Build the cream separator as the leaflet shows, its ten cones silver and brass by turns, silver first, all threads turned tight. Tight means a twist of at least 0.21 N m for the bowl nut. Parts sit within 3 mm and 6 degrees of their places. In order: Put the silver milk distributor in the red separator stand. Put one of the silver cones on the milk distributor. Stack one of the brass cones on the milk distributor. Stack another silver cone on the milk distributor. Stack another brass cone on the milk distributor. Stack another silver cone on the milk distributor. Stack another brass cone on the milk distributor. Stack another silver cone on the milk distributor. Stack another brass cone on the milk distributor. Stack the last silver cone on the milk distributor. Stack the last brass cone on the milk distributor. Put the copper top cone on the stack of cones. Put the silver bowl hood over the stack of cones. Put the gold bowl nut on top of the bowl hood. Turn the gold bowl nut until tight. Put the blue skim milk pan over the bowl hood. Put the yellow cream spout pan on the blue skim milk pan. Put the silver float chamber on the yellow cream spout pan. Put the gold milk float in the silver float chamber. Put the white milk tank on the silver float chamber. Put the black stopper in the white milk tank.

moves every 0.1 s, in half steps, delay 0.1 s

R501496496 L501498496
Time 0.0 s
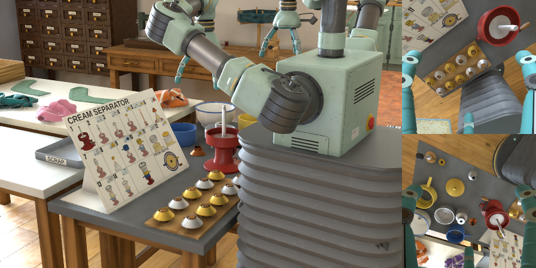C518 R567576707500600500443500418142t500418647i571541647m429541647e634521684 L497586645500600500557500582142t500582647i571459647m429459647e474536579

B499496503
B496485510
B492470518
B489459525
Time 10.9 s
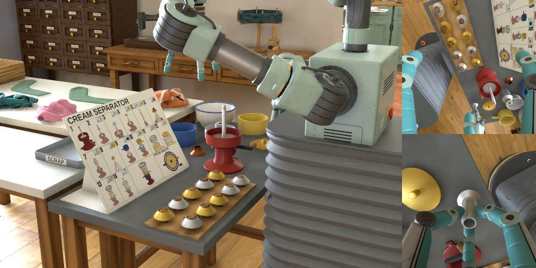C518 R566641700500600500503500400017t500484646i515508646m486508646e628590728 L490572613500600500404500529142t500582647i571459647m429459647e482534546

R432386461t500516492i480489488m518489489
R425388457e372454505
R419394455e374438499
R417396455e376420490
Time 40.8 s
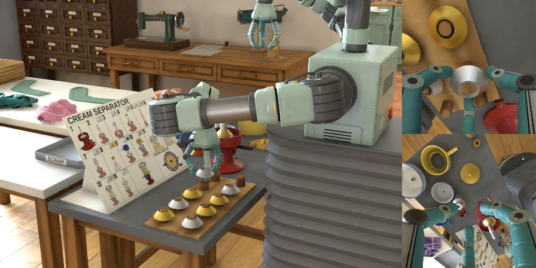C518 R550572728500600500500500400039t500472646i524514646m476514646e614541724 L497649626500600500407500536055t500535646i531482646m470483647e475586559

L522390564e510438571
L526390573
L528392580
L529398584
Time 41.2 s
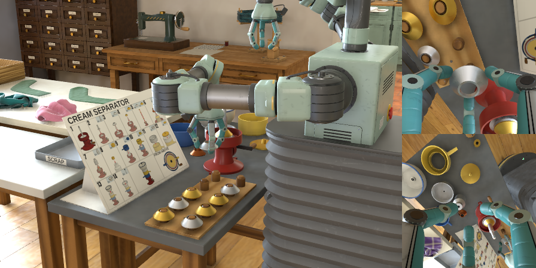C518 R550572728500600500500500400039t500472646i524514646m476514646e614541724 L501631638500600500407500536055t500535646i531482646m470483647e477575572

L530402589
L531406591
L532410596
L534418596
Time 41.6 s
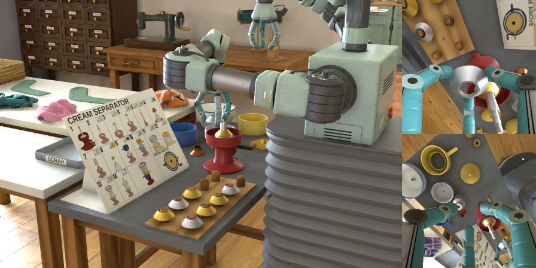C518 R550572728500600500500500400039t500472646i524514646m476514646e614541724 L506615654500600500407500536055t500535646i531482646m470483647e485562587

L532430596
L529450584
L525472569
L518500548
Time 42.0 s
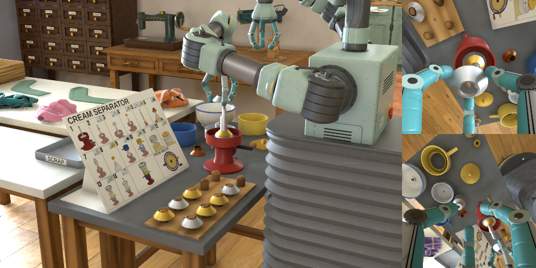C518 R550572728500600500500500400039t500472646i524514646m476514646e614541724 L512606670500600499407500536055t500535646i531482646m470483647e496555601

L511528530m502502499
L505552514
L501570504
L502572499
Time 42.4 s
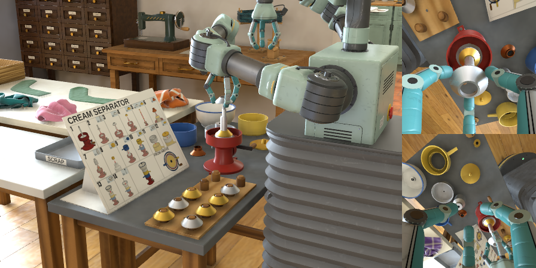C518 R550572728500600500500500400039t500472646i524514646m476514646e614541724 L513613674500600500407500536055t500535646i531482646m470483646e499560605

L503562497
L501540496
L501520496
hold
